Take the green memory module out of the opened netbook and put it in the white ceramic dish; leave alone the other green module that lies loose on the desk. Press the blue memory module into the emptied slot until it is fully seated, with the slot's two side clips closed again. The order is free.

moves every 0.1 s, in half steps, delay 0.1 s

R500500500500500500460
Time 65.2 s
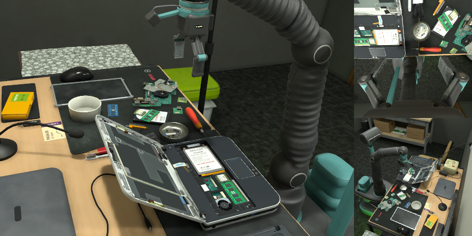C532 R511588450500600500460500592096e591578474

R502502497500504500460
R507508490500510500460
R513516477501520503500
R520526463501532503500
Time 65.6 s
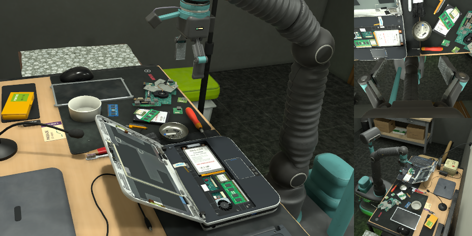C532 R512589448500600500465500594095e592578474

R529536449501546503460
R534544438501556503460
R537546433501562506460
R538548432501564506464
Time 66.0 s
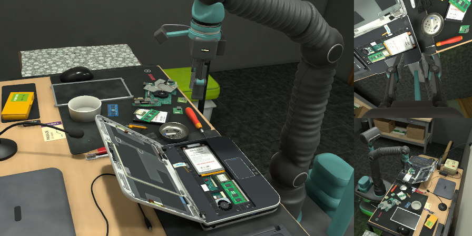C532 R518597437498600502499498600032e598578475

R539548430499564504500
R539548430501564503500
R538548432501566503500
R536550431499566504500
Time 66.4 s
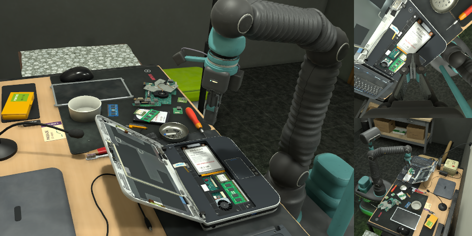C532 R526608422496600505544497590000e601578476

R536550431499564504500
R536548431499564504500
R535544437501560503500
R531538446501552503500
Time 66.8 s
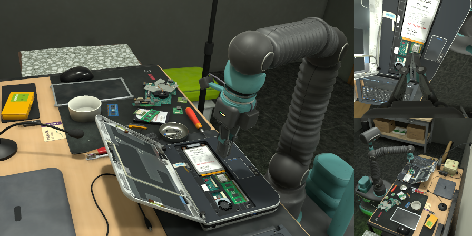C532 R534618408495600508580499560000e600578475

R522530459499538502500
R513518473499524502500
R507508486500512500500
R503504495500506500500
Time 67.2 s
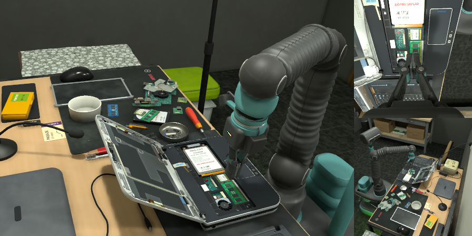C532 R538623400496599510592500539000e598578471

R500500500
hold
hold
hold
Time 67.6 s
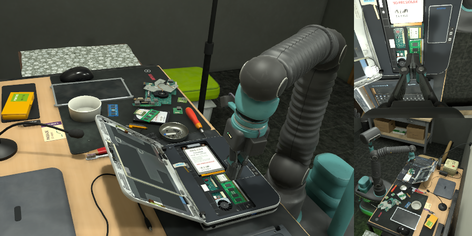C532 R539624399496599510593500537000e598578471

R502504497506498502500
R504510491514498507500
R508522481530498513500
R511528476539498516500
R513534473544498517500
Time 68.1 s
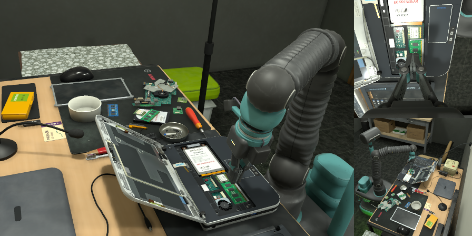C532 R539626398491597521593500538000e596578467

R513532477539498516500
R508526481524500511500
R505516489509500504500
R503508495
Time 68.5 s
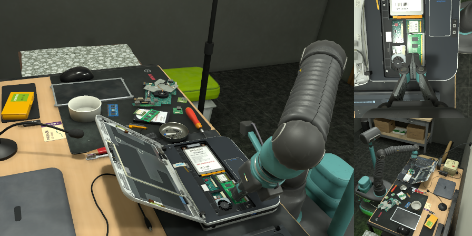C532 R542632393481588544592500539000e593581454

R503504495
R502502494
R502502494
hold
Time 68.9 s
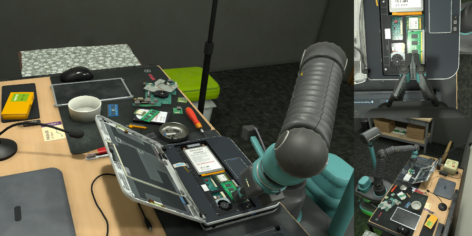C532 R542633392480586546592500539000e592581453

hold
R500502500
R498500503
R495496511
R493492517494500498500
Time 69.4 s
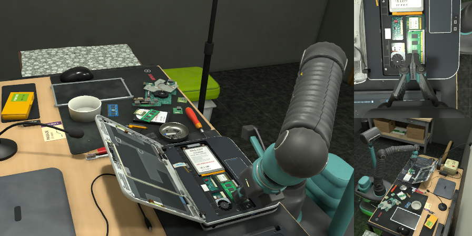C532 R542633392480587546592500539000e592581453

R491494521479500491500
R490498522467502485500
R491500525459502482500
R491502525454502482500
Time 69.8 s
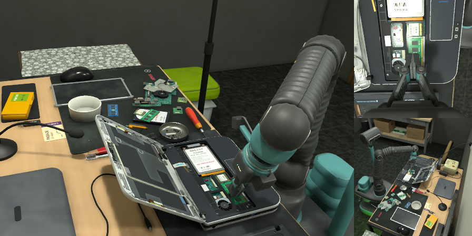C532 R541633395486593535592500539000e594579461

R490504527454502482500
R491504525459500485500
R492506519475500491500
R494508513489500495500
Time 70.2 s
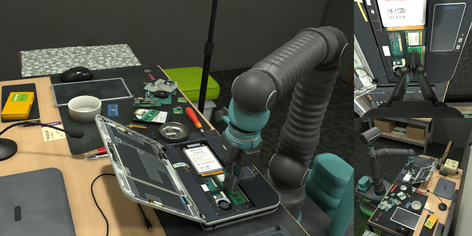C532 R538633401499600501593500538000e600578474

R496508509497500498500
R499502509
R497502508
R497502508
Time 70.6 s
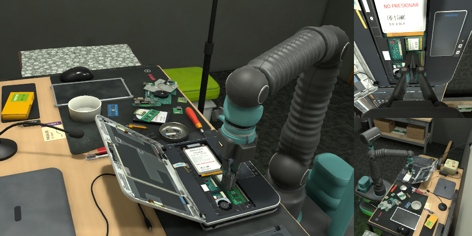C532 R538634403501600498593500538000e602578476

hold
R498502503
hold
hold
R499490504
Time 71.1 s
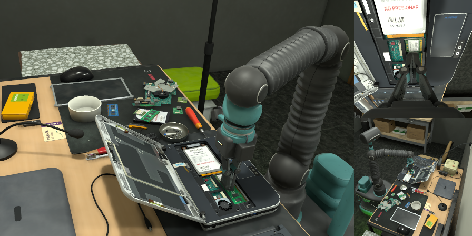C532 R538634404501600498593500538000e602578476

R499474509500500500534
R495450533497500498500
R489440557492500497500
R483458584483502493500
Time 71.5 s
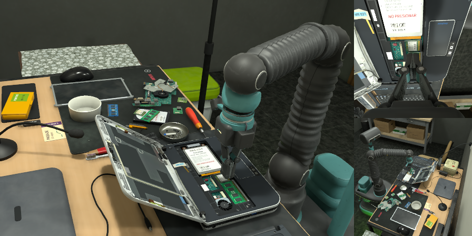C532 R537627408502600496593500538000e603578478

R479488601473502490500
R477502607470500487500
R478504603469500489500
R477506600470500487500
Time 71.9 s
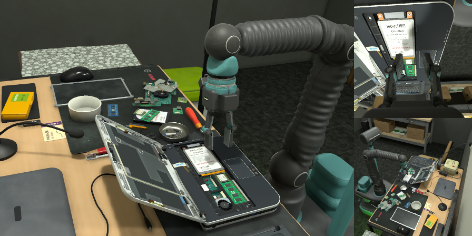C532 R532624429509597477593500537040e613578483

R479506601470502487500
R476508602470502487500
R475508606470500487500
R475510610468500486500
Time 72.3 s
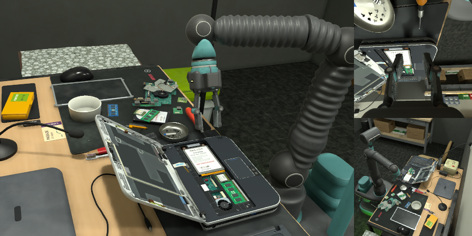C532 R528625450517587454593501536040e615578478

R475510606470500487500
R478508595473500487500
R485506569481500490500
R490506544488500492500
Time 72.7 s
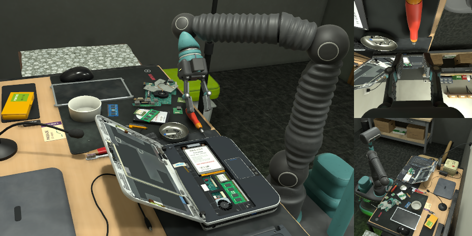C532 R523626470522575438594501535040e603578478

R495502518495498497500
R496502507
hold
hold
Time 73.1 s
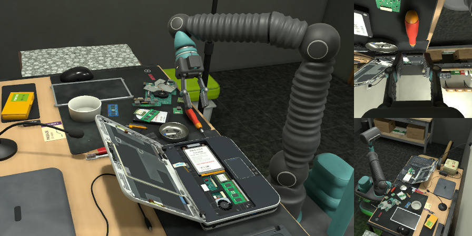C532 R522627476525571434594500535040e597578480

R501514498
R500528500500502500500
R500542500500504500500
R502546501500504500500
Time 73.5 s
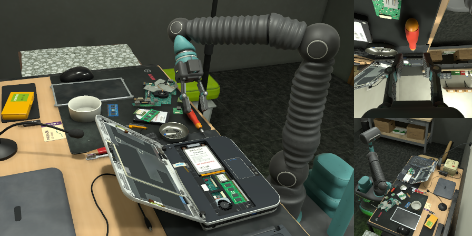C532 R522631476524571434594500535040e597578480

R500540500
R500526500
R500512500
hold
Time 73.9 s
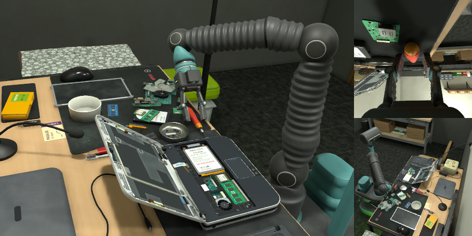C532 R522638475524570433594500533040e597578480

hold
hold
R500500500500500500460
hold
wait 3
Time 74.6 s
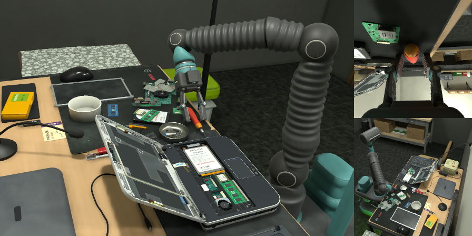C532 R522638476524571433594500533039e596578480

hold
hold
hold
hold
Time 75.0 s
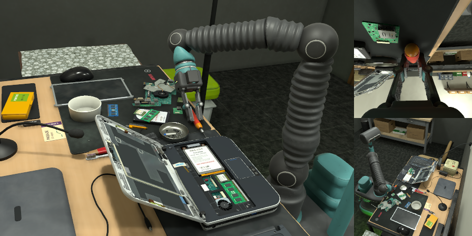C532 R522638476524571433594500533016e596578480

hold
R500480500
R501458498
R502434494499496504500
R503422485495488511500
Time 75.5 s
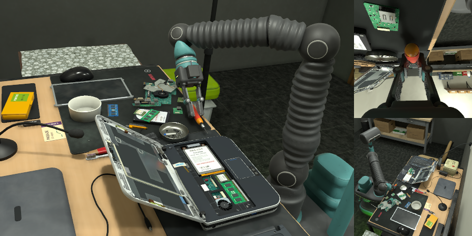C532 R522632475523571433594501534016e597578480

R505436470492474523500
R508458455486462536500
R509472446484454542500
R510476444482452546500
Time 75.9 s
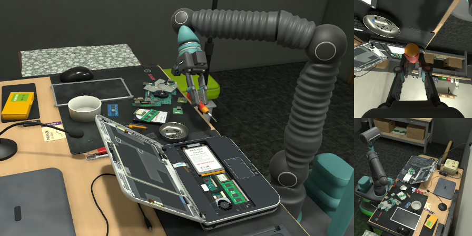C532 R523620468523571434583522552016e601578478

R510478444482450546500
R510478444482450546500
R509480443484450547500
R510478444484452547500
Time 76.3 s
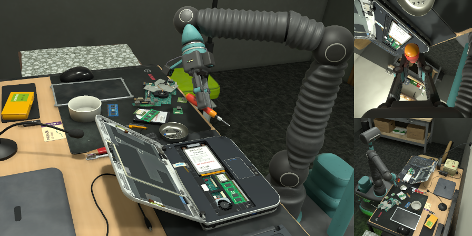C532 R525616456524571434547551572016e606578477

R510478444482452546500
R510480444482452546500
R507480442482450546500
R505480441484450547500
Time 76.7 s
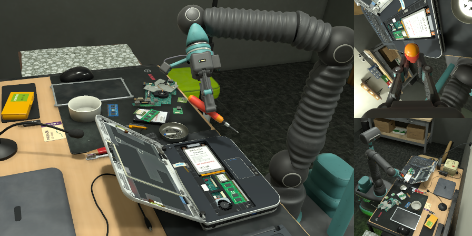C532 R528612444524571433499569573016e610578477

R502484439484450547500
R502484439482450546500
R500486438483450544500
R502488439483450544500
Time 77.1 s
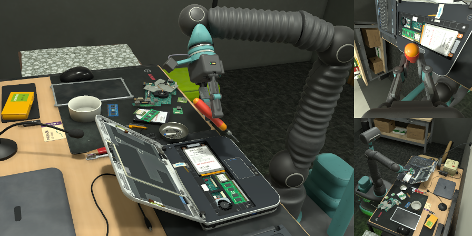C532 R528608431525571434451568555016e610578478

R505490438483450544500
R507492442483450544500
R510494444483450544500
R513496448483450544500
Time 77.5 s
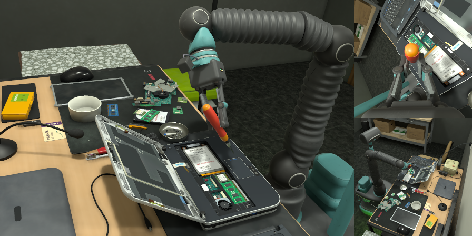C532 R529606418526572435417551523016e608578479

R515498452485450545500
R514500457485450545500
R515504459483452544500
R514510464484456539500
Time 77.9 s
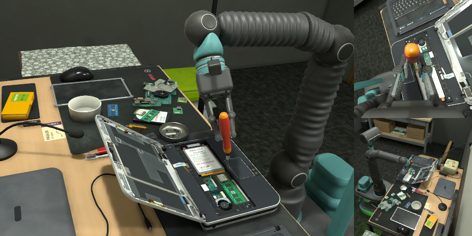C532 R532606409526573437404525489016e607578479

R511516476487466530500
R506524487492478519500
R503526495
R501524498501498503500
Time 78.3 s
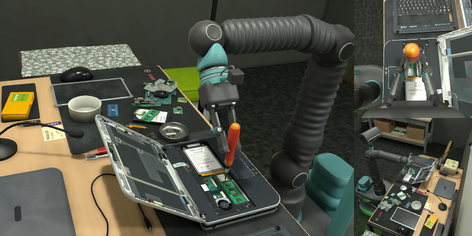C532 R534610403526573436407500463016e607578479

R500514500
hold
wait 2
R500502500
R500506500
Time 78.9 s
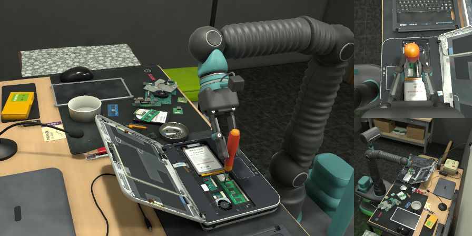C532 R535613403525573437407500463016e608578480

hold
hold
hold
R500502500
R500506500
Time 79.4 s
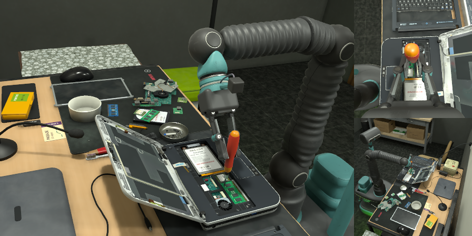C532 R535614403525573437407500463016e608578480

R500508500
R498506499
R496504499502500494500
R492502497504500486500
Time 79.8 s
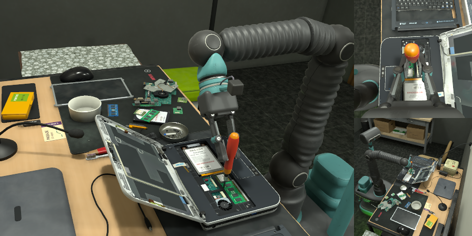C532 R534615403525573437407500463016e608578480

R487502494508500481500
R486502493509500479500
R484502495508500477500
R484504495507500478500
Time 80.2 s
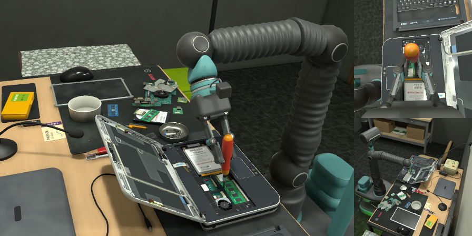C532 R532615402534573441408513463016e600578476

R487504494508500481500
R492502497507500486500
R500500500501500496500
R509498504496500507500
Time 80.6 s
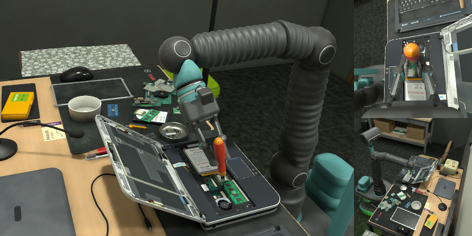C532 R529616401544571445411527464016e592578473

R517496507495500516500
R519496508495500516500
R513496506495500511500
R506498506
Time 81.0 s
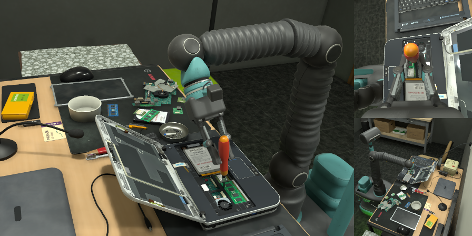C532 R532615402537572441409518464016e598578475

R501498506
R501498506
R501498506
hold
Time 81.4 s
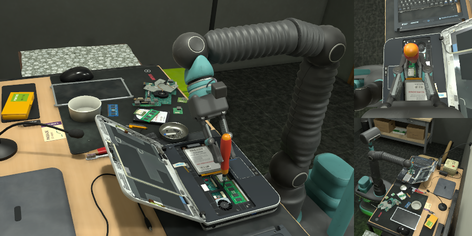C532 R532615403536572440408515463016e600578476

R502496504
R503494502
R503492502
hold
